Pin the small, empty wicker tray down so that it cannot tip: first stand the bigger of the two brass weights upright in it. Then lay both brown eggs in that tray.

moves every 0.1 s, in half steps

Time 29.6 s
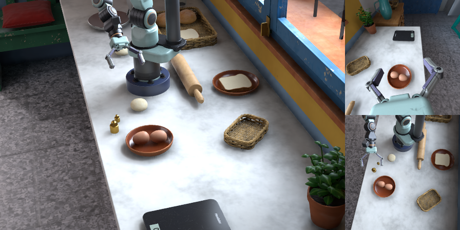C533 R457710649534552421414484453092e458636727

R500500500500500500460
R497504503
R491512505503498499500
R480528511506496500500
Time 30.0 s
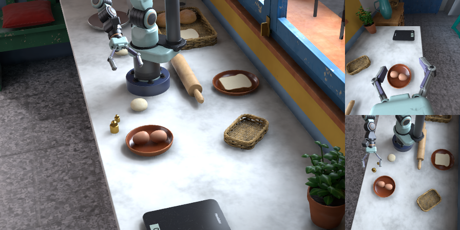C533 R456711649534552422414484452069e457636727

R468546519511496500500
R456568527515496500500
R447586534518496499500
R442600539520498500500
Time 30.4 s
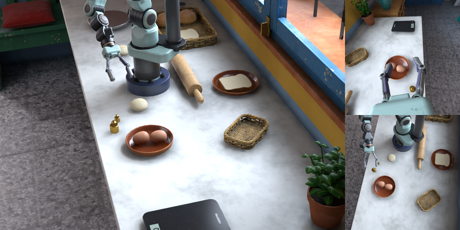C533 R449723654536558427415489449052e450639721

R442606540520502500500
R445610544522506500500
R447610547520508500500
R456608549520510500500
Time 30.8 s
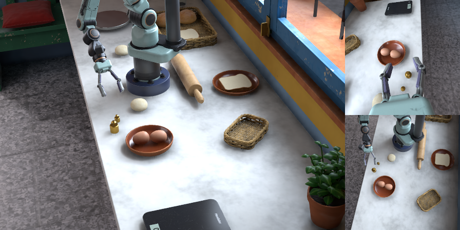C533 R440741661534566433413495450052e436646712

R463604547518512499500
R474594541516512498500
R483582530512510498500
R492564518
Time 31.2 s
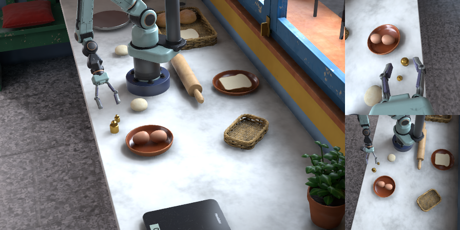C533 R435756668531571437410500456052e425656706

R498546506
R500528500502502501500
R502514496
hold
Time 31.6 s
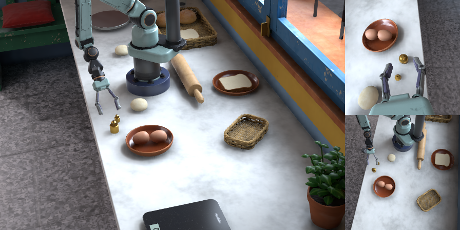C533 R435761668530572437410500457052e421661703

hold
hold
R503506497
R505516493
R509534484
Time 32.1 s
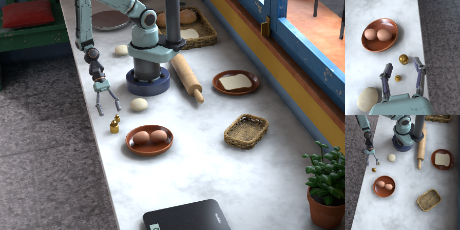C533 R436763667530572437410500457052e420662702

R510548476
R514554473
R513552475
R509542480
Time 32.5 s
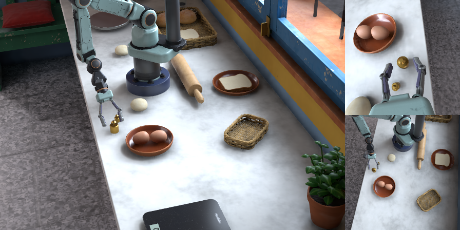C533 R438772663530572437410500457052e418671697

R506532485
hold
R502508496
hold
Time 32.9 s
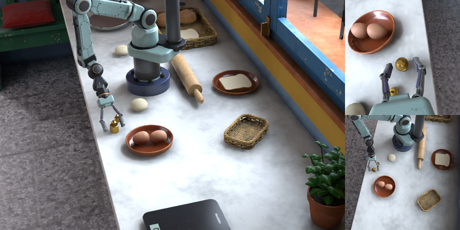C533 R439775661530572437410500457052e417675694

hold
hold
R500500500498500499470
hold
hold
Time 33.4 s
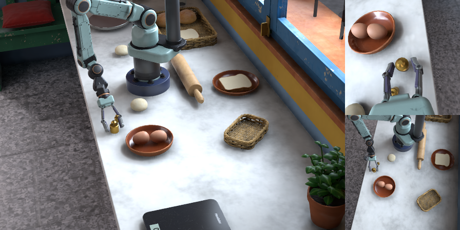C533 R439775661530571437410500457034e416675694

hold
hold
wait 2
R500500500500500500490
hold
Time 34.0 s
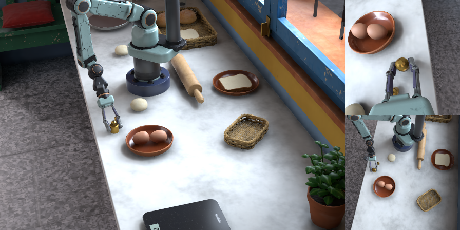C533 R439775661530571437410500457030e416675694

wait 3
R500490500
R503474499
R513450490500498500500
R526432480500494500500
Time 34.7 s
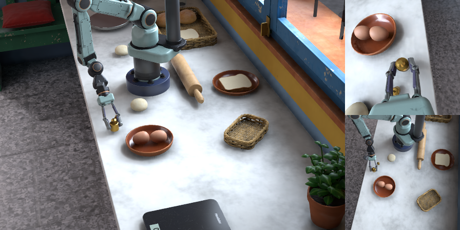C533 R439771661530572437410500457030e418672695

R553422462500488500500
R578424448500482500500
R603434441500478500500
R616446442500476500500
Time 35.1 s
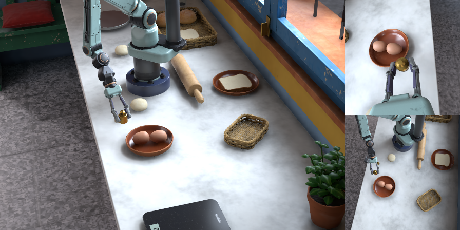C533 R450759654535572440414500449030e431659695

R623458450500476500500
R627466456500476500500
R632472465498478499500
R634476472498478499500
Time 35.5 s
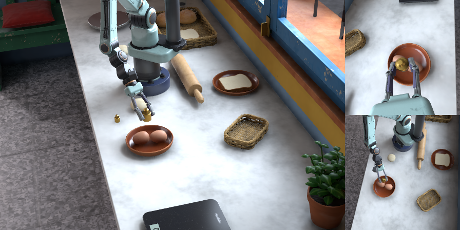C533 R471753646543572446422500437030e445654693

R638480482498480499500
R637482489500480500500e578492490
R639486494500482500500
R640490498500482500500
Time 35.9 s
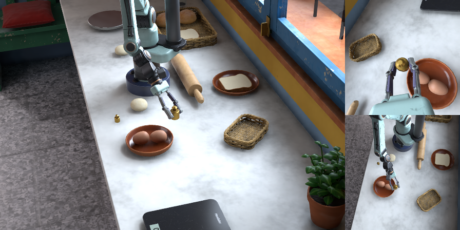C533 R494750643549572451430500429030e458653691

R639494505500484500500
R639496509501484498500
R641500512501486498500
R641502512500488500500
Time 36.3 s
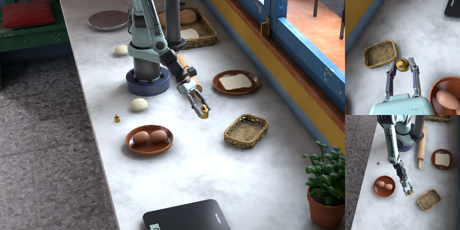C533 R518749644554572456437500423027e469654689

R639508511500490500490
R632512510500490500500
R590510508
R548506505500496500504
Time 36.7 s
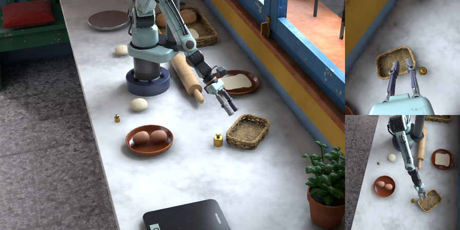C533 R540751645557572459441500419018e481658687

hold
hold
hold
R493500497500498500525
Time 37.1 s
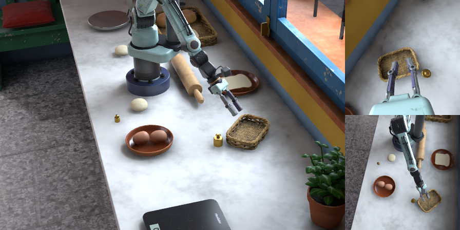C533 R541751645557572459442500419022e482659686

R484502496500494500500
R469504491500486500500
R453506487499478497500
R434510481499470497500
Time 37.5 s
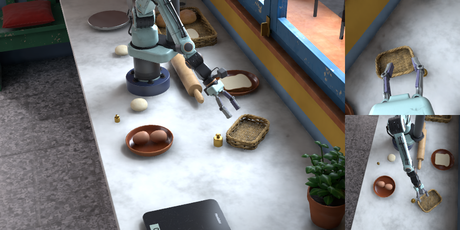C533 R537752644559572463447500415047e478659685

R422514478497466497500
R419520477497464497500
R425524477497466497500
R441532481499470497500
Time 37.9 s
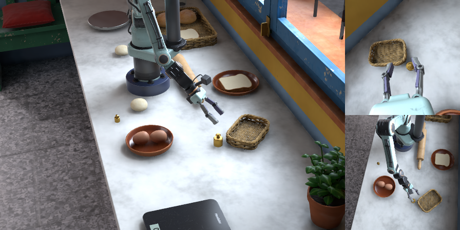C533 R524755641567570475465500406047e467663680

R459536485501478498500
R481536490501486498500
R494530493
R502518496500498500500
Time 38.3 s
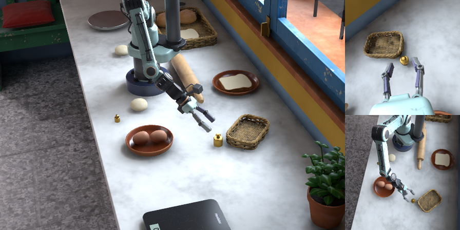C533 R519760639570569482475500403047e463669676

hold
hold
hold
R504508500
R509518499
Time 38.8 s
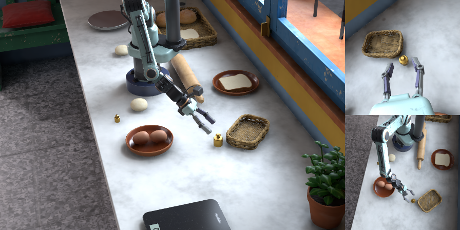C533 R520762638570569482475500403047e463670675

R517536496
R525548493
R527554492
R526550494
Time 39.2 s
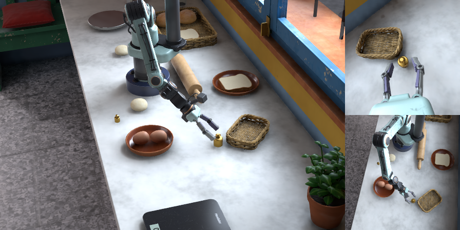C533 R523769637570569482475500403047e466676672

R519540495
R514530497
R510518498
hold
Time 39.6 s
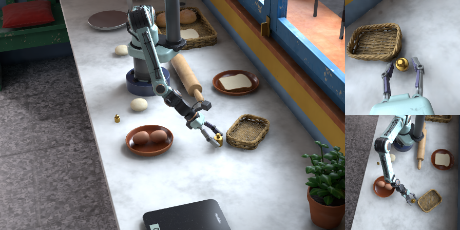C533 R526775637570569482475500403047e467682669

hold
hold
R500500500500500500475
hold
hold
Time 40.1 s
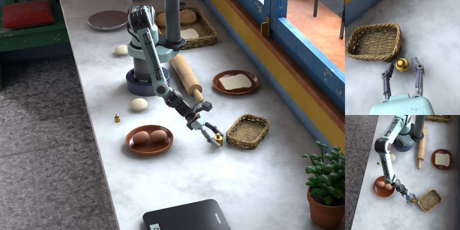C533 R526775637570569482475500403044e468682669

hold
hold
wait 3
R500490500
R500478500
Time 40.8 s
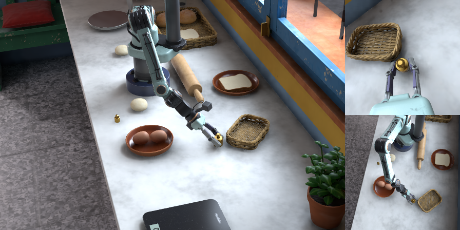C533 R526775637570570482475500403030e468682669

R508456501500502500500
R517438505500504500500
R542424513500510500500e529434534
R568422520500516500500
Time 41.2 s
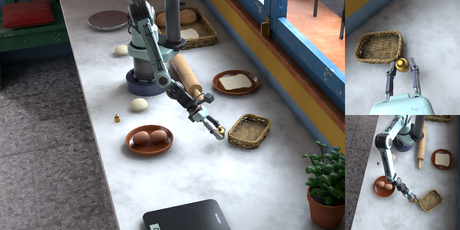C533 R529766637569570480473500404030e469675673

R593430526500522500500
R606446532500526500500
R610466533500528500500
R603482533498528499500
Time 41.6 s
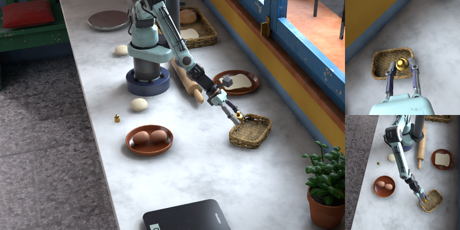C533 R545756642565570471460500409030e480666679

R586502528498522499500
R563518520498516499500
R537528511
R517528505
